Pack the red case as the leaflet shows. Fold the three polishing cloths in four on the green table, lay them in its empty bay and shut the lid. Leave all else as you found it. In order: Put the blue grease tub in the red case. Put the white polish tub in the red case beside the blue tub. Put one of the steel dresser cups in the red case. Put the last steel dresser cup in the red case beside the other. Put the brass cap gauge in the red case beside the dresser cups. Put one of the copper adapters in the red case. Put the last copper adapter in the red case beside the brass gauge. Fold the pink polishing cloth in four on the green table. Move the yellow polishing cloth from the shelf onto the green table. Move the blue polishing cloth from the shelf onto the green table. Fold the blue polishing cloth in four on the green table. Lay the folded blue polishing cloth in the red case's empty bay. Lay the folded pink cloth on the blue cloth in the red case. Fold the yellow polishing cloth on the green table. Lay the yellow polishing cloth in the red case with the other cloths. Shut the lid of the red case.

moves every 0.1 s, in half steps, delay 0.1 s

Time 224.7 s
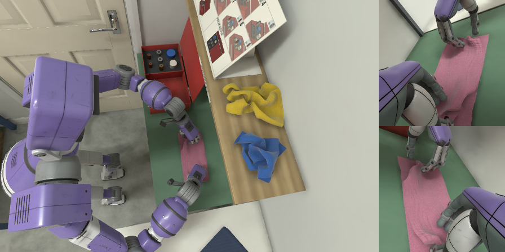C568 R533773293499600499553501585031t515524624i521570625m504570625r488571621e473734217 L526773338500600500422500562031t515477624i521430626m504430625r487430622e448734397

R497480497 L495482503499500498500
R496476493 L493476506
R495466489 L490468509
R495460487 L488462511
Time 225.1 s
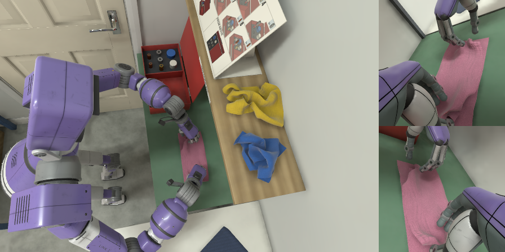C568 R532769291500600500553500584031t515524624i521570625m504570625r488571621e473732215 L524768339501600500422500562031t515477624i521430626m504430625r487430622e448732399

R494454483 L489456513
R494454479 L488454518
R494454479500500500500 L488452518
R495458481 L488456516
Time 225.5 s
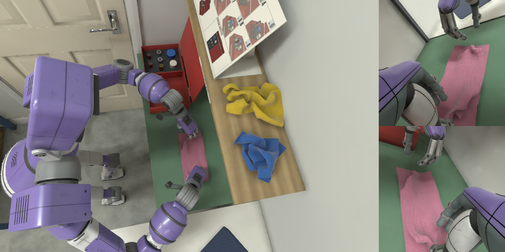C568 R531759288500600500554500584031t515524624i521570625m504570625r488571621e473728211 L522759342501600500422501562031t515477624i521430626m504430625r487430622e447728403

R496468486 L491468513
R497478490 L494478508
R498490494
R499496498
